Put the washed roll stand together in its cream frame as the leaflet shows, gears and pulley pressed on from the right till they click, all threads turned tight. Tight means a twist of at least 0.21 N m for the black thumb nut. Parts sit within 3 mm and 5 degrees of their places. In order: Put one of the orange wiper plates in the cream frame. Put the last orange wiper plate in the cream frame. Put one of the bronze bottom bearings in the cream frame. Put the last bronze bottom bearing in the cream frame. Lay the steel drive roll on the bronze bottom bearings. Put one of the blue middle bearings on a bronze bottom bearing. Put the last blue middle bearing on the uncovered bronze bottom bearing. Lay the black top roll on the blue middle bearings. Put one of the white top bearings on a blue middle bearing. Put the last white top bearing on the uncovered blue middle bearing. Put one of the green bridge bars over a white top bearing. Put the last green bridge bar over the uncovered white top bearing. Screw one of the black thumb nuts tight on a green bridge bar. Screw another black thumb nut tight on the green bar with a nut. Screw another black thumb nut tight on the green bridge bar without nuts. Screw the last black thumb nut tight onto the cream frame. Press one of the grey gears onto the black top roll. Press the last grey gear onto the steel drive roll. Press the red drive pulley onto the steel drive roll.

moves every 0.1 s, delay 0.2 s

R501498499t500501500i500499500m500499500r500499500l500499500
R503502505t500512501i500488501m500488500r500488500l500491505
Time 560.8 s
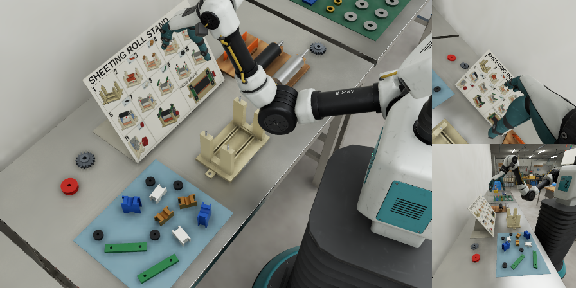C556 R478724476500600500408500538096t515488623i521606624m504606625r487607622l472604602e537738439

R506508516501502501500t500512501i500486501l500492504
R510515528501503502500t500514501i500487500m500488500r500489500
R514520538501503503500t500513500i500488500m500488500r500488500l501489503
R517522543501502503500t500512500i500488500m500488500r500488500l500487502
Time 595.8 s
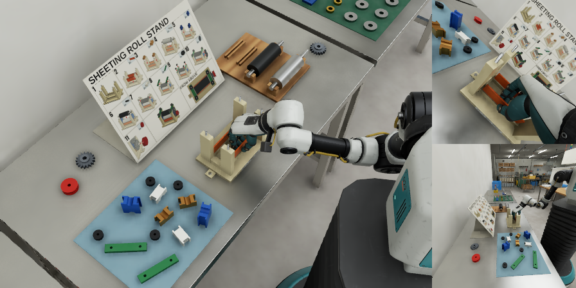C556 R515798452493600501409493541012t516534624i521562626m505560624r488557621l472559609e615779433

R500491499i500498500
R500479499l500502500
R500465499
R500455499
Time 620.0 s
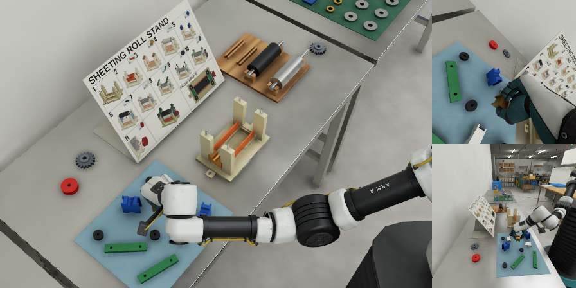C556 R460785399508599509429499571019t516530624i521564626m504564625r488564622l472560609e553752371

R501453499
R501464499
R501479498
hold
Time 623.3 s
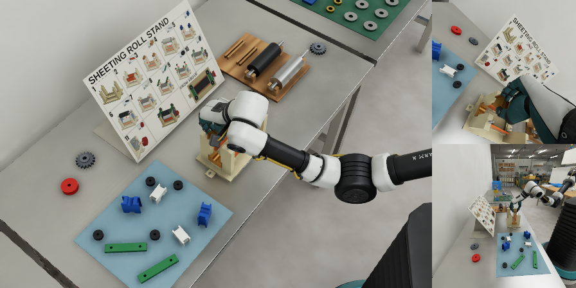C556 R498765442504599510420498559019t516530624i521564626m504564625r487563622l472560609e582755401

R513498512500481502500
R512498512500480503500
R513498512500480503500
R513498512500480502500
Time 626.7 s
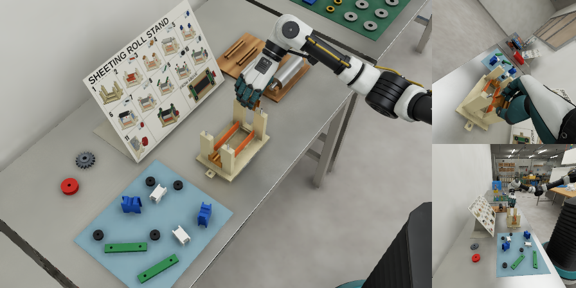C556 R523771473479598494444483419019t516530624i521564626m504564625r487563621l472560609e608741452

Rt498524492i500484495r501495498
hold
hold
hold
Rt499526490i499486495r501496498
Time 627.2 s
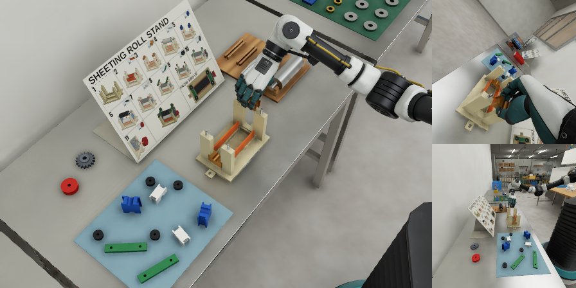C556 R523772473479598494444483419019t515529625i522563626m504564625r487563621l472560609e608741452

hold
hold
R502498498499503499500
R502499497499505498500t501526491r500497499
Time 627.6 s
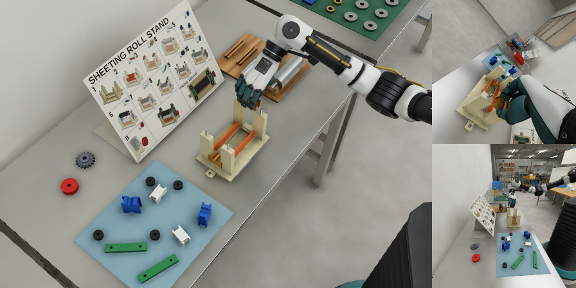C556 R523772473479598494444483419019t514529625i522563626m504564625r488564621l472560609e608741452

R502501498
R502502499
R500501497
R499499495
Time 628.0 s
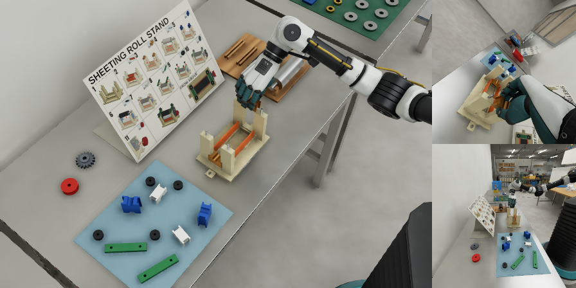C556 R524773473481598494440483422019t514529625i522563626m504564625r488564621l472560609e610742452

R499499496502500499500
R500500496503500498500
R499500496505500496500
R499501496507500495500
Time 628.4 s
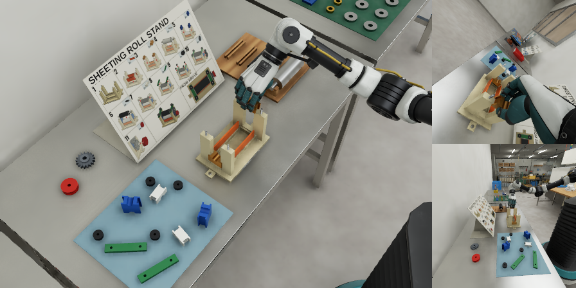C556 R523774472482598496440486422019t514529625i522563626m504564625r488564621l472560609e609743451

R499501496508500494500t502526491
R500501497507500494500
R500499498505500496500
R501497498
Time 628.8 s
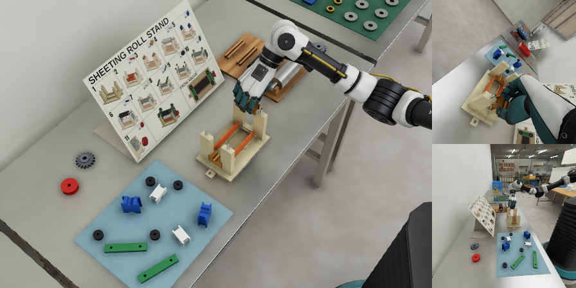C556 R523775472490599506439498421019t515529625i522563626m504564625r488564621l472560609e605744448

hold
hold
hold
R501508499
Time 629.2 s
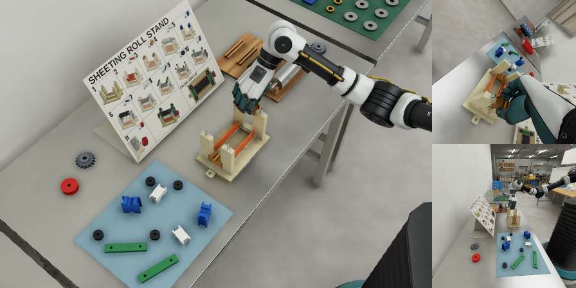C556 R523775472491599508439501421019t515529625i522563626m504564625r488564621l472560609e604744447

R501518499
R502527498
R501529498
R501529498
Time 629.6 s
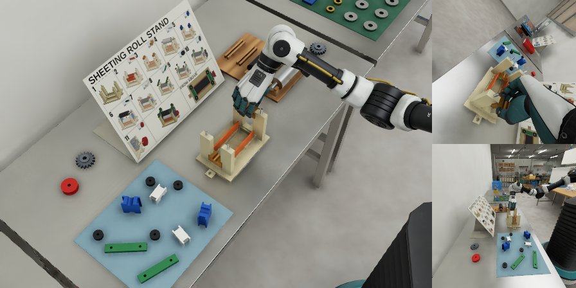C556 R523782472491599508439501421019t515529625i522563626m504564625r488564621l472560609e605746446

R501524499
R502518499
R502512498t502520494i499489497m500496499r500498499
R501506498t501507498i500496499m500499499r500499500
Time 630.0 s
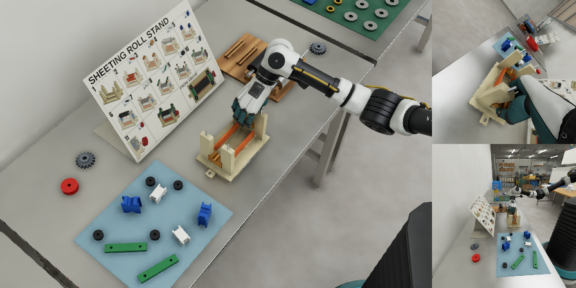C556 R523793472491599507439500421019t515529625i522563626m504564625r488564621l472560609e604748444

Rt500499500i500501500m500501500r500501500l500501500
Rt500497500i500503500m500503500r500503500l500504500
R502497499t500496500i500505500m500505500r500505500l500506500
Rt500495499i500506499m500505500r500505500l500511500
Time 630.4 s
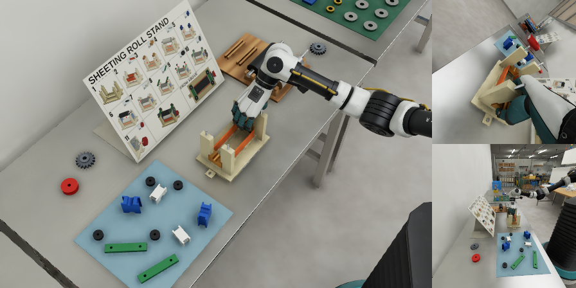C556 R523795472491599508439501421024t515527625i522565626m504565625r488565621l472562609e604749443

Rt500497500i500504500m500503500
Rt500499500
R501496499i499500500
R501487499t500501500
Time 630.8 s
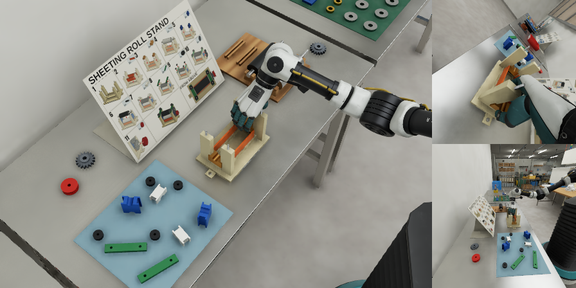C556 R523795472491599508439501421033t515523624i522571626m504570625r488570621l472572609e604749444

R501475499
R501463499
R501455498
R501452498
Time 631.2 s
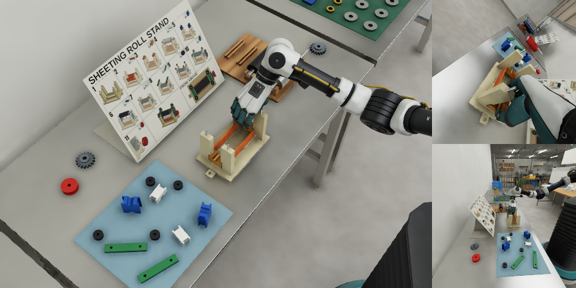C556 R523787472491599508439501421032t515523624i521570625m504570625r488570621l472572609e605747445

R501454499
R501461499
R501470499
R501483498
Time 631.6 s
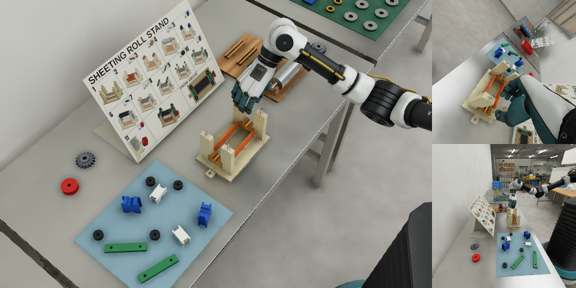C556 R523769472491599508439501421032t515524624i521570625m504570625r488570621l472572609e604742448

hold
hold
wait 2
Rt500499500i500502500
Rt500492501i501510502m500506501r500495498l501499500
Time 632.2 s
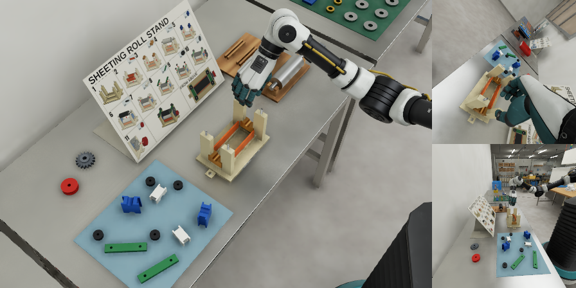C556 R523766472491599508439501421032t515524624i521570625m504570625r488570621l472572609e603741449

Rt500479501i502519502m500517502r501482487l503486495
Rt500470499i503529499m501528501r502471467l507469479
Rt500473498i502525497m502529499r502477457l506469462
R501498499r501489465l504484461
Rr501498482l500498476
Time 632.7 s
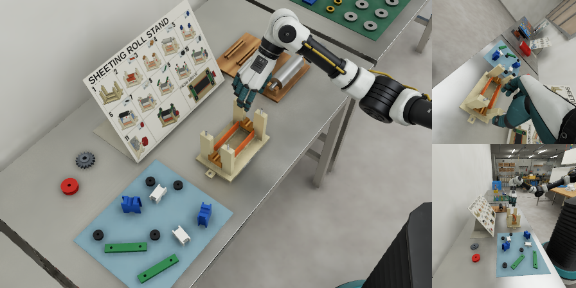C556 R523766472491599508439501421081t515499625i523596627m505593627r489544597l477547596e603741449

Rr500500494l500500491
Rr500500498l500500498
R503498502500502500500t500516501i500488501m500489500r500501496l500500496
R506498508500507500500m500488500
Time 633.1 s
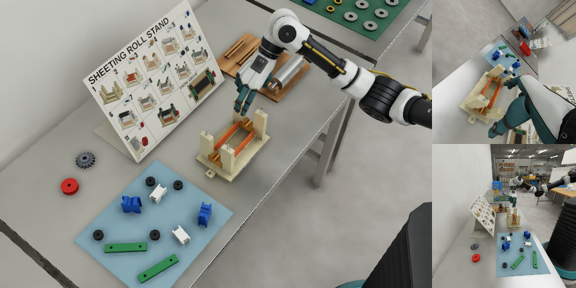C556 R523766472491599508439501421096t515488623i524606624m506606626r490539570l479539564e603741449

R511498515499513500500t500513500i500488500m500489500
R514498520498517500500i500491500m500489500
R516498524498519500500t500504500i500495500m500495500
R516499525499520500500i500496500m500495500
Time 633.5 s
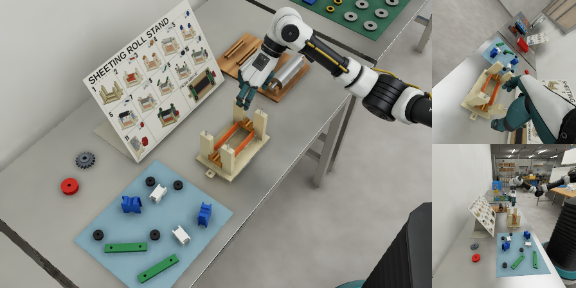C556 R526766476492599508430500429073t515504624i524592625m506593626r490540566l479539560e610741453

R516500525499521500500t500506500i500499500m500500499r500500499
R516502523498521500500t500509500i500497500m500497499r500500498l500500498
R516503524498521500500t500499500i500499500m500499500r499500500l501500500
R516504524499520500500r500500501
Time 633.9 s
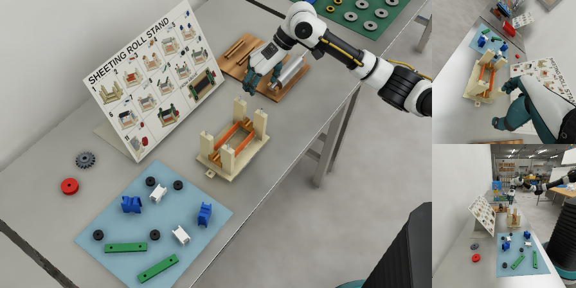C556 R531766487495600507413499451063t515509624i523587625m506588625r490540566l479539560e621739459

R516505524499520500500i500501500r500500501l500500501
R516506524499520500500
R515507524499521500500
R515507523499521500500
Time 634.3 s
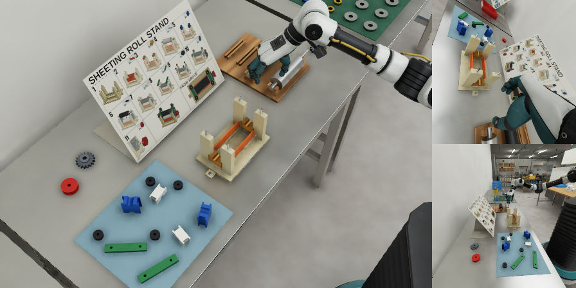C556 R537769497497600506402498478063t515508624i524586625m506587625r490540566l479539560e631736463

R515507523499520500500
R516507524499520500500
R516508523498520500500
R516508524499521500500
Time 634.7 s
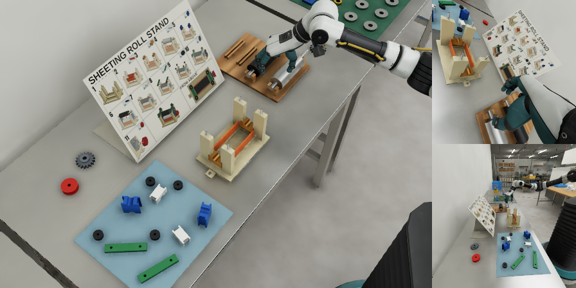C556 R543772507499600504400498507064t515507624i524586625m506587625r490540566l478539560e637734465

R515508523499521500500
R515507523499521500500
R515507523499520500500
R515508523499519500500
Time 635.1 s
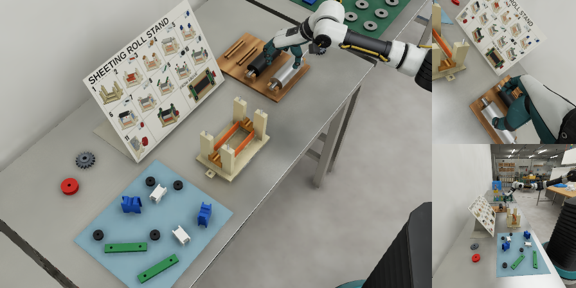C556 R549776518499600502407499536064t515507624i523586625m506587625r490540566l478539560e640733465

R513512518499516500500
R509517512499511500500
R505515506500507500500
R502507502
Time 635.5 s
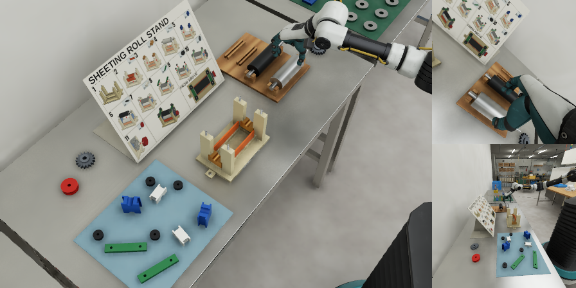C556 R554781526500600500418500557064t515507624i523586625m506587625r490540566l478539560e639736464

hold
R501498498
hold
hold
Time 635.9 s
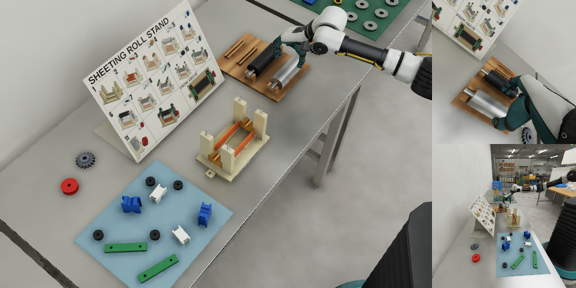C556 R555785528500600500421500561064t515507624i523586625m506587625r490540566l478539560e638738463

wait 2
R501508497
R501518497
R501526497500501499500
R500525498
R500521497500500500500
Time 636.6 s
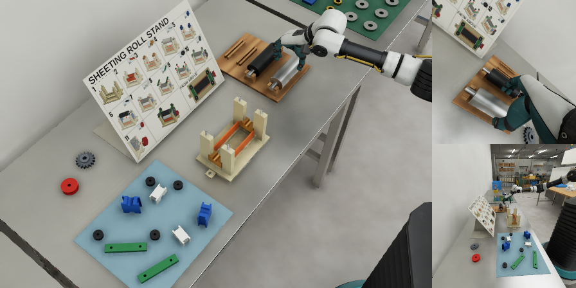C556 R555790528500600500421500561064t515507624i523586625m506587625r490540566l478539560e636741461

R501514498
R502506499
hold
hold
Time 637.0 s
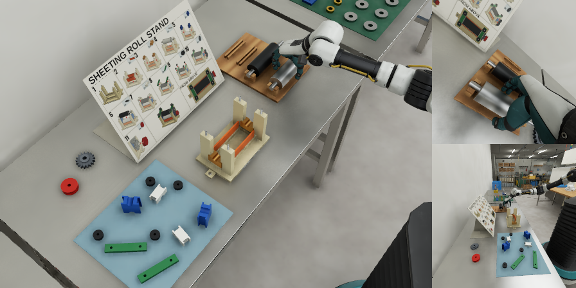C556 R555798527500600500421500561064t515507624i523586625m506587625r490540566l478539560e634745458

Rt500506500i500495500m500495500
hold
Ri500495500m500495500
Rt500504500i500495500m500495500
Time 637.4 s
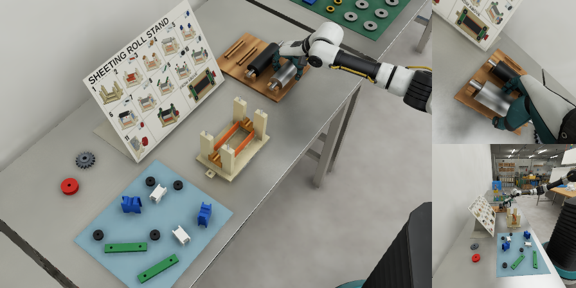C556 R555798527500600500421500561056t515511624i523582625m506583625r490540566l478539560e634745458

Rt500504500i500495500m500495500
Rt500504500i500495500m500495500
Rt500504500i500499500m500495500
Rt500506499i500496499m500497499
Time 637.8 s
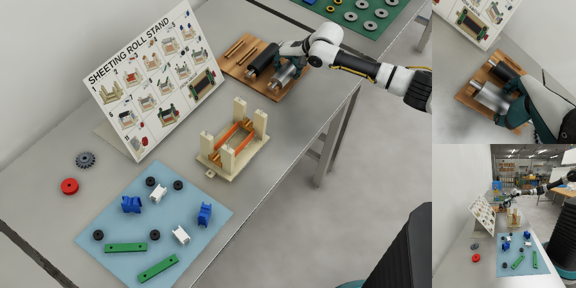C556 R555798527500600500421500561047t515516624i524578626m506578626r490540566l478539560e634745458

R501498498t502523496i499488498m500489497r500500498l501500498
Rt503538489i498480496m500482494r500500497l501500497
Rt504542485i498478495m499479493r500500497
Rt504543484i498476494m499477492r500500497l501500497
Rr500500497
Rr500500497l501500498
